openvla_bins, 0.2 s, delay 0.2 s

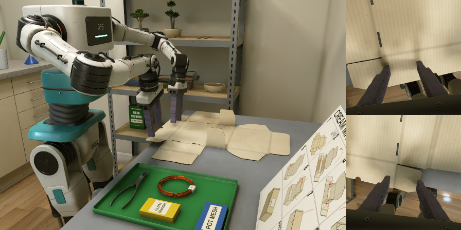R -67 50 1085, 8 86 51, -34 50 -79, 60. L 14 18 1302, -6 99 15, -34 13 -93, 60. Base. Camera 454, -1 -95 -32

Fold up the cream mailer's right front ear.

127 137 129 125 127 130 120 128 128 128 128 128 128 120 128 128 128
